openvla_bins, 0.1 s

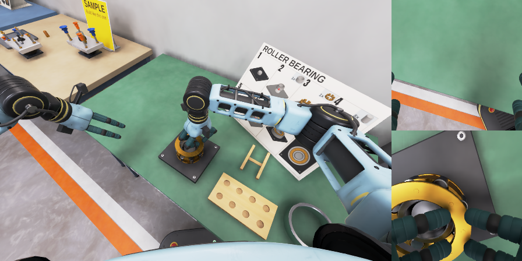R 7 39 573, 0 60 80, 83 -45 34, 12, tips 19 -13 109, 19 15 109, -19 15 109, -19 -13 109. L -317 -17 522, 14 22 97, 95 26 -19, 112, tips 18 75 126, 19 -75 126, -19 -75 126, -19 74 126. Base. Camera 539, 0 -60 -80

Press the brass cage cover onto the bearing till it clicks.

128 129 129 130 129 127 0 128 128 128 128 128 128 128 128 128 128 128 128 128 128 128 128 128 128 255 128 128 128 128 128 128 128 128 128 128 128 128 128 128 128
